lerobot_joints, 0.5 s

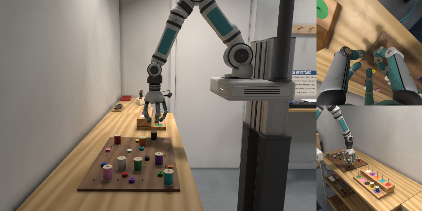R joints 3 29 128 -1 23 -73, 463 -21 106, 0 -1 -100, 32 95 -1, 46, tips 0 -31 147, 29 -10 147, 18 25 147, -18 25 147, -29 -9 147. Torso joints 808. Base. Camera 455 1190 396, -1 -98 -18, -100 1 1
{"j1.pos": 2.8, "j2.pos": 29.1, "j3.pos": 127.6, "j4.pos": -0.9, "j5.pos": 23.1, "j6.pos": -73.1, "grip.pos": 29, "thumb_x.pos": 0.0, "thumb_y.pos": -30.6, "thumb_z.pos": 146.9, "index_x.pos": 29.4, "index_y.pos": -9.5, "index_z.pos": 146.8, "middle_x.pos": 18.2, "middle_y.pos": 25.3, "middle_z.pos": 147.0, "ring_x.pos": -18.3, "ring_y.pos": 25.2, "ring_z.pos": 146.5, "little_x.pos": -29.1, "little_y.pos": -9.3, "little_z.pos": 146.5, "t1.pos": 807.9, "forward.pos": 0.0, "left.pos": 0.0, "turn_left.pos": 0.0}

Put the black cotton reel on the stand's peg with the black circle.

{"j1.pos": -3.2, "j2.pos": 33.5, "j3.pos": 126.2, "j4.pos": 0.2, "j5.pos": 20.1, "j6.pos": -68.2, "grip.pos": 29, "thumb_x.pos": 0.0, "thumb_y.pos": -30.5, "thumb_z.pos": 146.9, "index_x.pos": 29.4, "index_y.pos": -9.7, "index_z.pos": 146.7, "middle_x.pos": 18.2, "middle_y.pos": 25.2, "middle_z.pos": 147.1, "ring_x.pos": -18.1, "ring_y.pos": 24.9, "ring_z.pos": 146.6, "little_x.pos": -29.0, "little_y.pos": -9.7, "little_z.pos": 146.5, "t1.pos": 807.9, "forward.pos": 0.0, "left.pos": 0.2, "turn_left.pos": 0.0}
